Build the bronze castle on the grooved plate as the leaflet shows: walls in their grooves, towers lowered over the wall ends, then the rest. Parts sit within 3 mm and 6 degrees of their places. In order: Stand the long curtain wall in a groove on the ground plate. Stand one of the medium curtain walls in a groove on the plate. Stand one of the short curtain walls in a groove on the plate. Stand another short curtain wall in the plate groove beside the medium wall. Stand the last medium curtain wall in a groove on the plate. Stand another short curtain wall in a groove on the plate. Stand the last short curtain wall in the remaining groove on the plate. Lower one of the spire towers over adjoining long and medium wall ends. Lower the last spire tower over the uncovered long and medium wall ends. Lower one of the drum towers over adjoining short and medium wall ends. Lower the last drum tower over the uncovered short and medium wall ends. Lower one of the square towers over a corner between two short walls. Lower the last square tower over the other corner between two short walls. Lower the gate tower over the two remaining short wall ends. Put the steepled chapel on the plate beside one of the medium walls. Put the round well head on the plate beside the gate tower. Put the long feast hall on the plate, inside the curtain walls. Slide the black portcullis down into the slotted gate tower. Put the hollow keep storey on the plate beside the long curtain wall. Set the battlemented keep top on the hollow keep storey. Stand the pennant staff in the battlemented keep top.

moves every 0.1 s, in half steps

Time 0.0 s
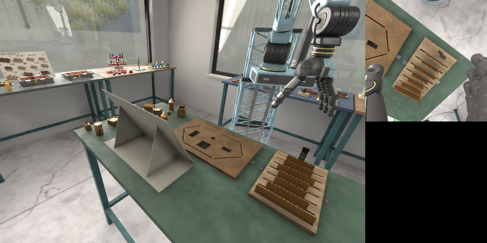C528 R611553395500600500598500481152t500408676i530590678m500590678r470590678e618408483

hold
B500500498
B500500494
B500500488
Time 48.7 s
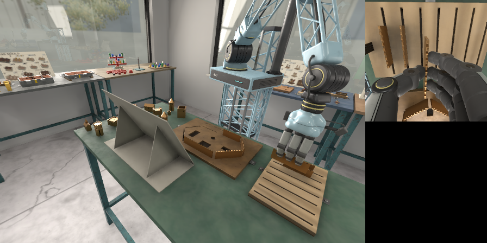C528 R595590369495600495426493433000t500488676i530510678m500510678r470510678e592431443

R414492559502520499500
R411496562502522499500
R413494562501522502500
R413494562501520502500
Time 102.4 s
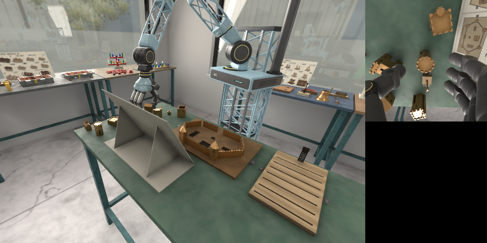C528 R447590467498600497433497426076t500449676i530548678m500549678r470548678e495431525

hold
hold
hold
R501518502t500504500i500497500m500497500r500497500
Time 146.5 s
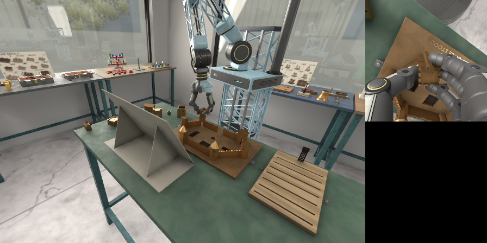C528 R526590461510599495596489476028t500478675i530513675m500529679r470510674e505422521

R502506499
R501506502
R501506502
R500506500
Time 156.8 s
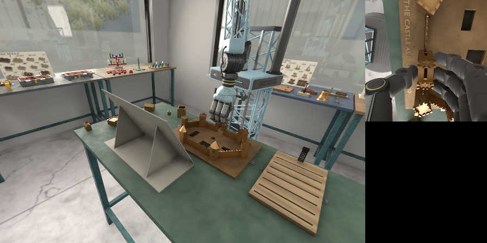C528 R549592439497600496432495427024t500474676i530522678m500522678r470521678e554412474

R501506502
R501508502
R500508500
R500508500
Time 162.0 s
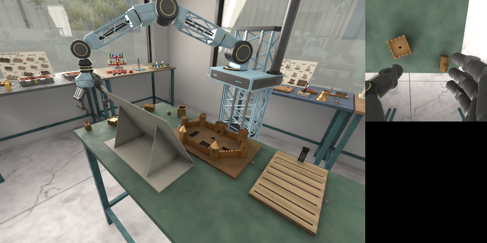C528 R378584454506599491429498429086t500444676i530554678m500554679r470554678e471472506

R439508466496502501500
R447520469496500501500
R462528477
R482528489
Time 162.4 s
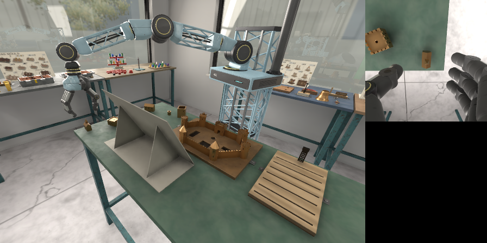C528 R367588448506599489429497430087t500444676i530554678m500554679r470554678e467493499

R497520497
R500510500
R500506500
hold
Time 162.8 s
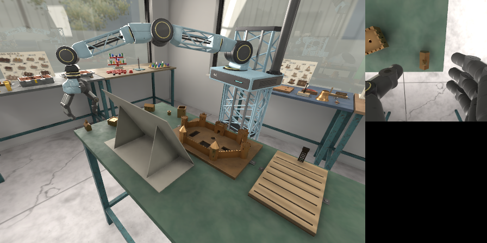C528 R366591448506599489429496430087t500444676i530554678m500554679r470554678e466495499

hold
hold
hold
R500514500t500503500i500497500m500497500r500497500
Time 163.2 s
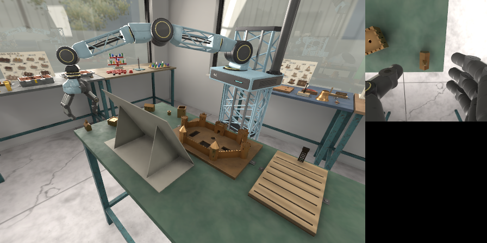C528 R367591448505599489429496430087t500444676i530554678m500554679r470554678e466495499

R500530500t500506500i500494500m500494500r500494500
R502542499t500510500i500490500m500490500r500490500
R502542499t500511500i500489500m500489500r500489500
R500540500t500512500i500488500m500488500r500488500
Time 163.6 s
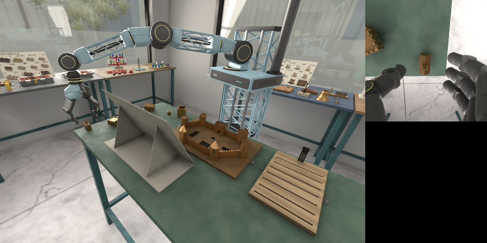C528 R367599447506599489429496430071t500451676i530545678m500545679r470545678e466500499

R500540500t500512500i500488500m500488500r500488500
R500534500t500512500i500488500m500488500r500488500
R501528502t500512500i500488500m500488500r500488500
R500518500t500512500i500488500m500488500r500488500
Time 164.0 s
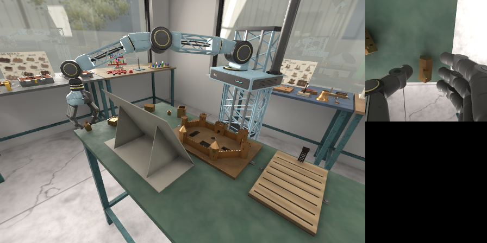C528 R367606447506599489429496430044t500464676i530532678m500532679r470532678e465505498

R500510500t500513500i500488500m500488500r500488500
R500504500t500513500i500488500m500488500r500488500
Rt500513500i500488500m500488500r500488500
Rt500501499i500494499m500497499r500494499
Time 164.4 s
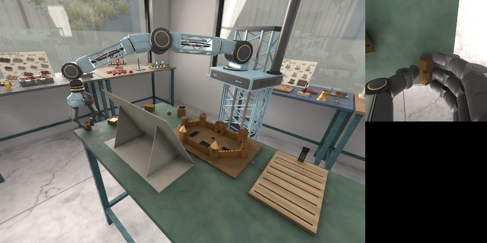C528 R367608447505599489429496430021t500476677i530519679m500520679r470518679e465506498

Rt500503499i500498499m500496499r500499500
Rt500511495i500495497m500492496r500498498
Rt500520493i500491497m500489496r500494498
Rt500525490i500488496m500486495r500490496
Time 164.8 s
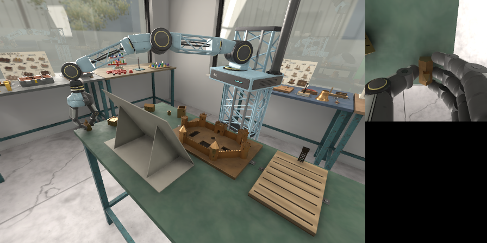C528 R367608447505599489429496430020t500477676i530518678m500520679r470514677e465506498

Rt500523491i500488496m500485495r500492497
Rt500521491i500487495m500483494
Rt500519492i500486495
R500496500
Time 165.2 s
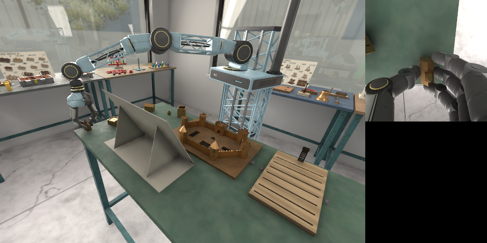C528 R367608447505599489429496430018t500480676i530519679m500521679r470506674e465506498

R501478502
R504456502
R515430508e506424529
R530418516e510396539
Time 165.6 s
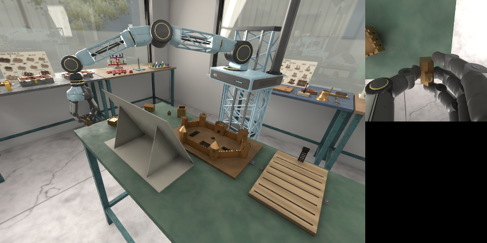C528 R368600448505599489429496430018t500480676i530519679m500521679r470506674e466497501

R545430527503502500500e518384540
R559452531504502502500e522388534
R567472534504500502500e529394533
R575480544504500502500
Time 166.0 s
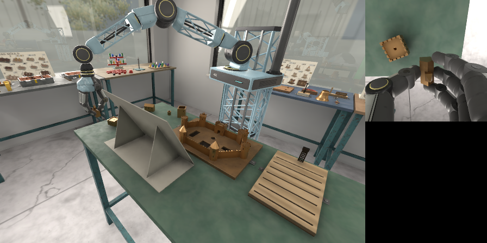C528 R382589456503600491429496430018t500480676i530519679m500521679r470506674e471472509

R586488550506500500500
R593492552506500500500
R594494551506500500500
R597494551506502500500
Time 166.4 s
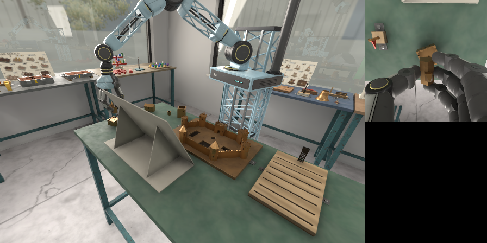C528 R402588467501600495428497430018t500480676i530519679m500521679r470506674e480451515

R600494548506502500500
R604494537
R606494524504500499500
R609494506
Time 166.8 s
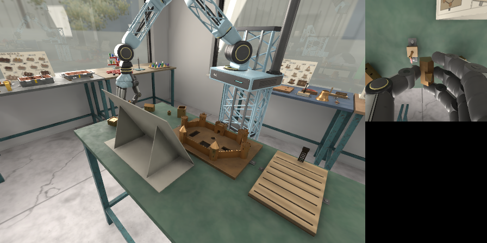C528 R421588474500600497428498431018t500480676i530519679m500521679r470506674e491436517

R607494486502500499500
R603494469500500500500
R601494457499500498500
R599494449496500498500m500481493
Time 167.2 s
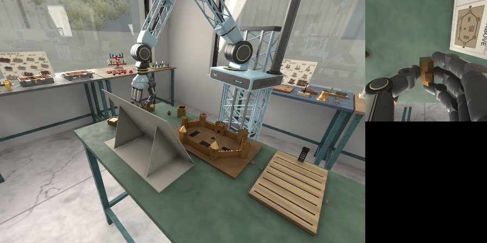C528 R447587467499600497427497431018t500480676i530519679m500521679r470506674e502426512

R595494444
R593494443497502500500
R595496444496502498500
R595496444
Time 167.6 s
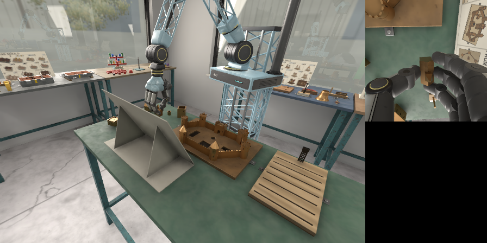C528 R465586456499600494427496432018t500480676i530519679m500521679r470506674e511421504

R593494446496500498500
R595494444496500498500
R595496444496500498500
R595496444494500500500
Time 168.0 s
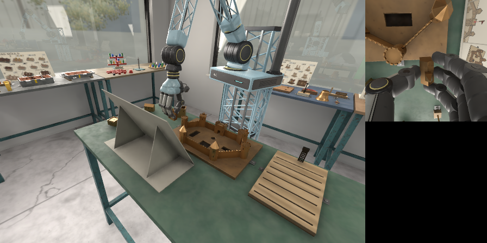C528 R485586444500600492427494432018t500480676i530519679m500521679r470506674e520417496

R595494444
R595494444497502500500
R595494444496502498500
R594496447496500498500
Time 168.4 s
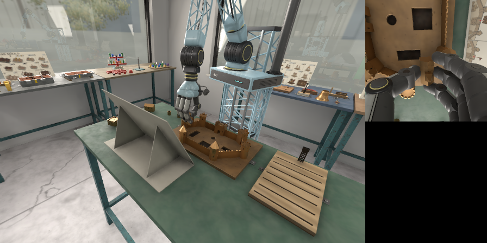C528 R508585430500599488426492433018t500480676i530519679m500521679r470506674e531414487

R593496446494500500500
R595496444
R595494444496500498500
R593494446496500498500
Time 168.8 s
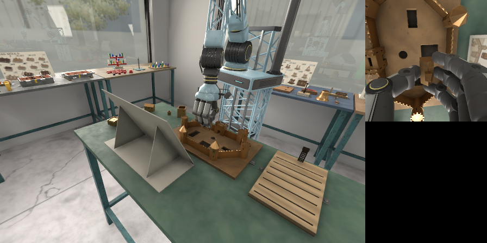C528 R529585418500599486426490434018t500480676i530519679m500521679r470506674e543413478

R592496447494500500500
R590502445
R583510452497500500500
R559532467t500518493m500481492
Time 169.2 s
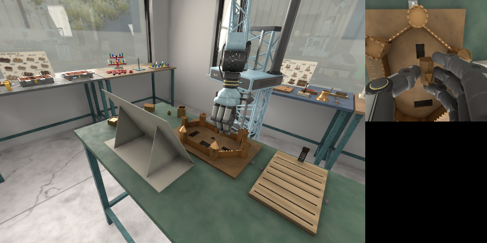C528 R546586408500599483426489434018t500480676i530519679m500521679r470506674e555414469

R534552481497500500500
R513564491
R503560497
R500544503
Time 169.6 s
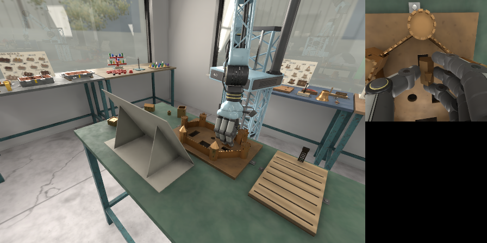C528 R550600405500598483426488434018t500480676i530518679m500521679r470506674e556422457

R500526503
R501512502
hold
R498498501
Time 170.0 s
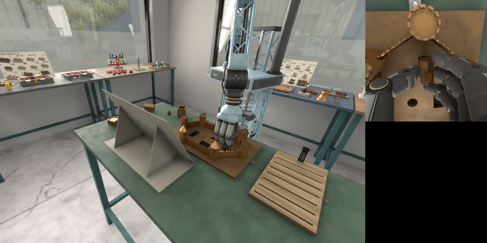C528 R550603405500598482426488434018t500480676i530518679m500521679r470506674e556425454

hold
hold
hold
R501498502
R500502503500500497500
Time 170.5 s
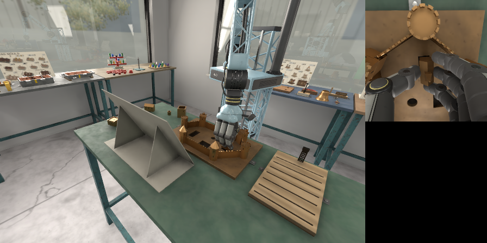C528 R550603405500598482426488434018t500480676i530518679m500521679r470506674e555425454

R498504501
R498506501500500497500
R501506502
R501508502
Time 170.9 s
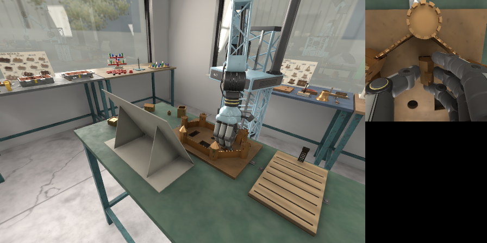C528 R550605405501598483426489434018t500480676i530518679m500521679r470506674e552427453

R500508500
R498508501
R498506501
hold
hold
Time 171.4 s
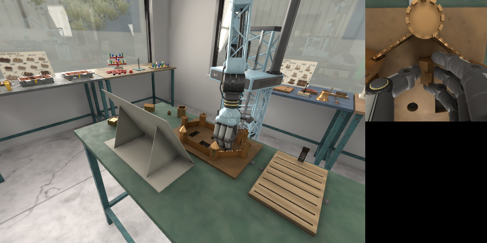C528 R550607405502598483426490434018t500480676i530518679m500521679r470506674e552428452

R499502498t500509497i500493497m500490497
Rt500499500i500499500m500499500
R496500498i500501500m500501500r500501500
R496498498
R497480500t500500499i500501500m500501500r500502500
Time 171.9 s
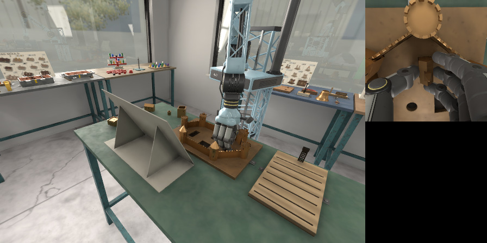C528 R550607405502598483426490434022t500477676i530520679m500522679r470507674e551428452

R498456501i500502500m500501500
R494430508502500499500t500496500i500505500m500505500r500506501
R487416519t500492500i500508499m500507499r500516502e496442581
R470420539503498500500t500489500i500510499m500509499r500520503e488444590
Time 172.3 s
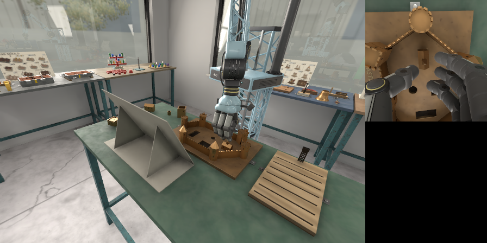C528 R548591408502599483426490434031t500473676i530525678m500528679r470516675e552419464

R456434559t500488500i500511500m500509499r500521503e481452588
R444460575503498500500t500488500i500511500m500510499r500518502e471466576
R436486585504498502500t500488500i500512500m500511499r500515501e463480561
R433502587506498500500t500490500i500510500r500511500
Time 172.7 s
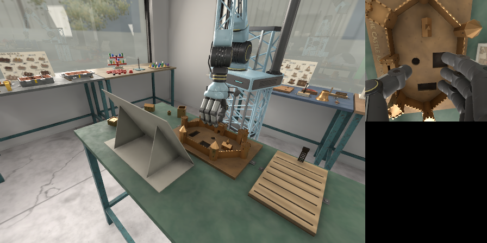C528 R535584424501599485427490433056t500460676i530538678m500539678r470537678e547411480

R433508587506498500500t500494500i500506500m500505500r500507500
R433508587504498502500
R434510589504498502500
R434510589504498502500
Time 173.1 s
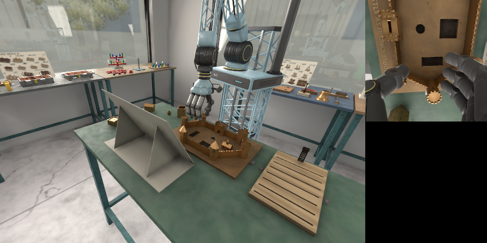C528 R522586441500599487428491431063t500456676i530542678m500542678r470542678e537410491

R431510589504498502500
R433508587505498503500
R436508588505498503500
R436508588504498502500
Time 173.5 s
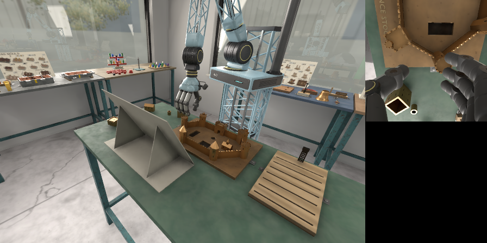C528 R506588463499600490429492430063t500456676i530542678m500542678r470542678e529410502

R431510589506498500500
R431510589507498502500
R434508586
R434508586504498502500
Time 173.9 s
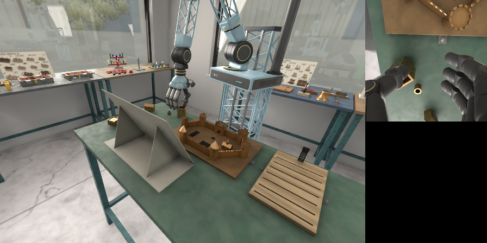C528 R492590482499600493430494428063t500456676i530542678m500542678r470542678e521412514

R431508589505498503500
R433512585
R442516577504498502500
R458534555
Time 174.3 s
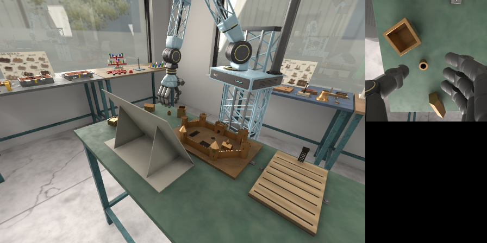C528 R478593500498600496432496427063t500456676i530542678m500542678r470542678e514415525

R480550528503500503500
R492544507
R500528500
R501514502
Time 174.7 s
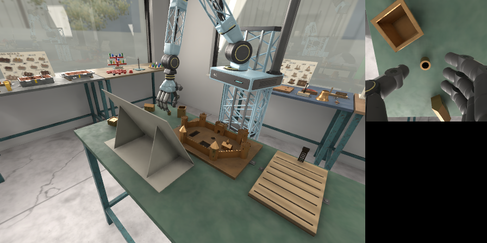C528 R476602502497600497432495427063t500456676i530542678m500542678r470542678e506421522

hold
hold
R502500499
hold
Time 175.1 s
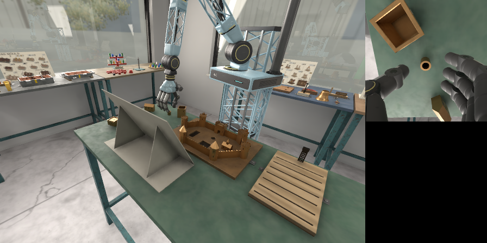C528 R477602502497600497432495427063t500456676i530542678m500542678r470542678e506422521

hold
R499510498t500502500i500498500m500498500r500499500
R499522498t500505500i500495500m500495500r500495500
R499528498t500509500i500491500m500492500r500492500
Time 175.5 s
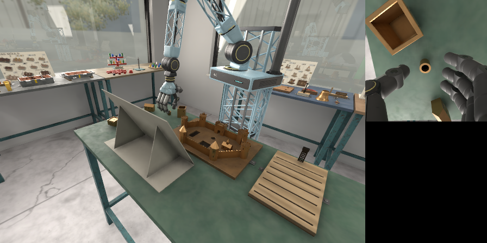C528 R476605501497600497432495427058t500458676i530539678m500540678r470540678e504423519

R500524500t500511500i500489500m500489500r500489500
R500518500t500512500i500488500m500488500r500488500
R500512500500500500500t500512500i500488500m500488500r500488500
Rt500512500i500488500m500488500r500488500
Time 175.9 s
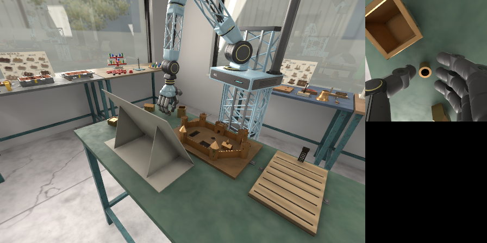C528 R476609501497600497432496427036t500469676i530528678m500528678r470528678e501427517

Rt500512500i500488500m500488500r500488500
R500500500t500512500i500489500m500488500r500488500
Rt500502499i500499499m500500499r500500499
Rt500503498i500501499m500499498r500502499
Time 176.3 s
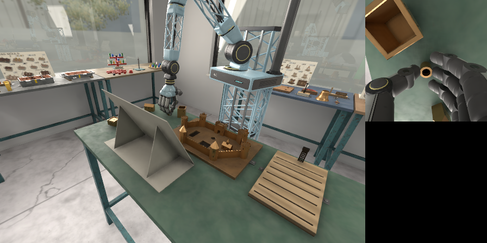C528 R476609501497600497432495427020t500477677i530516678m500521679r470517678e500427517

Rt500506496i500501498m500497497r500502499
Ri500499499
Rt500507497i500497499m500493498r500497499
Rt500505499
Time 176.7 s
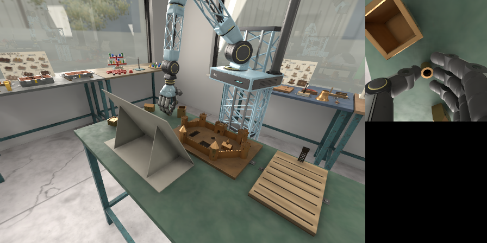C528 R476609501497600497432495427019t500480674i530516677m500522678r470518677e500427517

Rm500492498
R500496500r500499500
R502480499
R503460497t500505498i500499500m500492498
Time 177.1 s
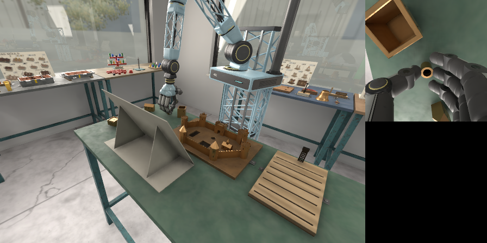C528 R476606501497600497432496427019t500480675i530515676m500522678r470516676e502426518

R509436489500496500500r500499500
R522424476500488500500
R539430456499480498500
R554448437499474498500
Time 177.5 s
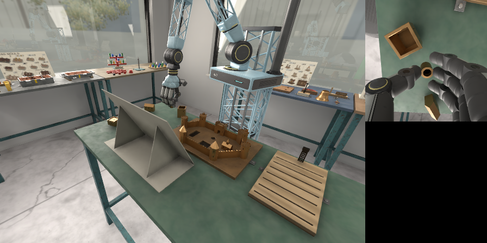C528 R483591494497600496440495420019t500480675i530514676m500522678r470515676e514415522

R562470425499470498500
R567486418499468498500
R570494418499466498500e518494460
R568494420499466498500e517496461
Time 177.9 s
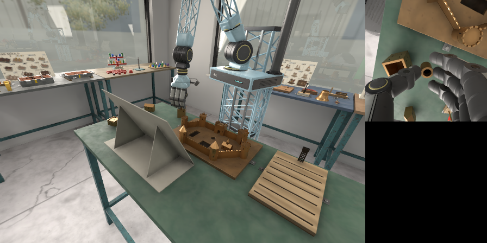C528 R495588479498600495458495409019t500480675i530514676m500522678r470515676e522411514

R568494420499468498500e518498460
R570494418497468500500e520498459
R570494418497466500500e520500459
R568494420499466498500
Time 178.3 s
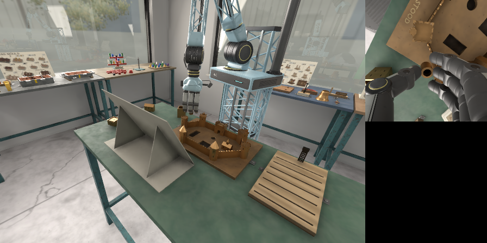C528 R510587461499600494482494402019t500480675i530514676m500522678r470515676e527410504

R568494420499468498500
R568494420497468500500t500505499m500491497
R570494418497466500500
R568496420497466500500
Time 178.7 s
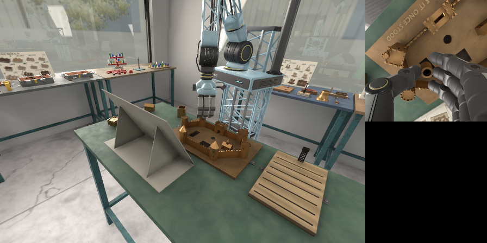C528 R525586443501600494507494400019t500480675i530514676m500522678r470515676e532411494

R562502425496468498500
R557512435496472498500
R540534452497482500500
R523554472497490500500
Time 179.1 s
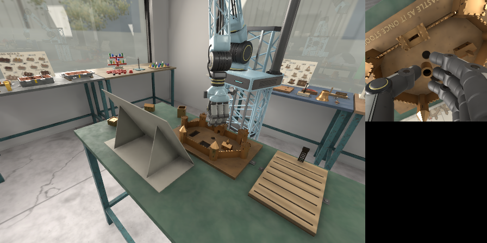C528 R537589429502600492527492404019t500480675i530514676m500522678r470515676e534415483

R509564489
R502560499
R500544503
R500526503
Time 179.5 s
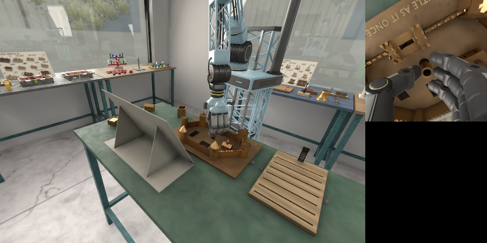C528 R538603428503600492529491405019t500480676i530514676m500522678r470515676e534423469

R500510503
R500504500
hold
hold
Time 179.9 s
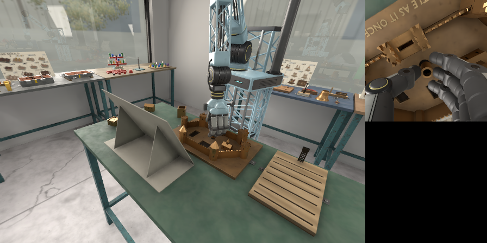C528 R539604428503600491528491405019t500480676i530514676m500522678r470515676e535424467

hold
hold
hold
R500500503501500502500
R500502503503500500500
